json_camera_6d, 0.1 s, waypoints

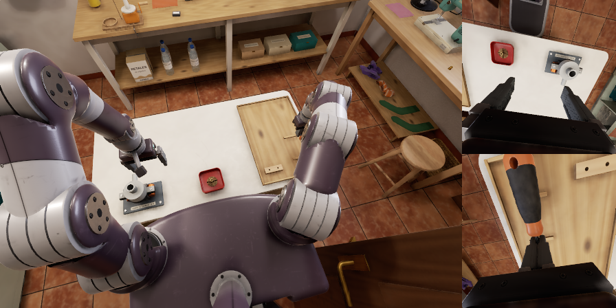R 332 -103 1020, 0 46 89, -97 20 -10, 5. L -281 36 721, 0 45 89, -97 21 -11, 94. Base. Head -13 63. Camera 973, 0 -45 -89
{"right": {"position": [0.332, -0.103, 1.020], "rotation": [0.228, 0.864, -0.448, -0.974, 0.203, -0.104], "gripper": 0.005}, "left": {"position": [-0.281, 0.036, 0.721], "rotation": [0.240, 0.868, -0.434, -0.971, 0.215, -0.108], "gripper": 0.094}, "base": [0.000, 0.000, 0.000], "head": [-0.235, 1.098]}

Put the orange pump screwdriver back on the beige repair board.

{"right": {"position": [0.334, -0.103, 1.021], "rotation": [0.223, 0.863, -0.453, -0.975, 0.195, -0.108], "gripper": 0.000}, "left": {"position": [-0.277, 0.034, 0.721], "rotation": [0.240, 0.867, -0.437, -0.971, 0.215, -0.106], "gripper": 0.094}, "base": [0.000, 0.000, 0.000], "head": [-0.240, 1.090]}
